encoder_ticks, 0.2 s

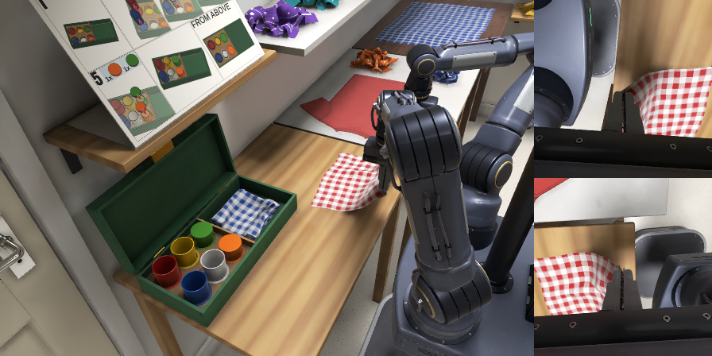R joints -61 -27 -44 123 -37 87 -63, 263 -290 125, 0 0 -100, -100 0 0, 2. L joints -40 22 20 108 -19 70 -20, 261 -45 125, 0 0 -100, 100 1 0, 2. Torso joints 330. Base. Camera 93 744 802, 42 -65 -64, -87 -49 -8
1351,1736,1550,3452,1624,3033,1333,2,1589,2299,2279,3276,1836,2844,1820,2,330,0,0,2048

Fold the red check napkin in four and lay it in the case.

1354,1735,1565,3439,1632,3053,1333,1,1587,2294,2282,3265,1840,2863,1818,1,330,0,0,2048
